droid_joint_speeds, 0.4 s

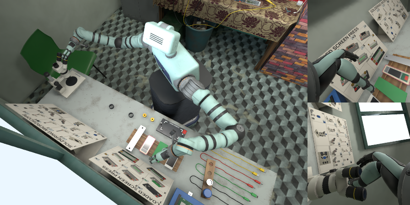R joints 45 52 22 70 118 -76 -63, 655 -457 253, 79 14 -60, 31 74 59, 50, tips 12 10 105, 18 72 106, 3 73 106. L joints -28 80 56 119 117 -76 49, 404 435 229, 5 -31 -95, -99 -10 -2, 81, tips 13 10 103, 18 -89 104, 3 -90 105. Torso joints 169. Base. Camera 467 606 1159, -18 -43 -89, -88 47 -5

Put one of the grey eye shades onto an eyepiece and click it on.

[-0.01, 0.01, 0.00, 0.02, 0.00, 0.00, 0.02, 0.32, 0.000, 0.000, 0.000, 0.000, -0.004, -0.001, 0.000, -0.009, 0.000, 0.00, 0.00, 0.00, 0.00, 0.00, 0.00, 0.00, 0.00, 0.000, 0.000, 0.000, 0.000, 0.000, 0.000, 0.000, 0.000, 0.000, 0.000, 0.000, 0.000, 0.000]
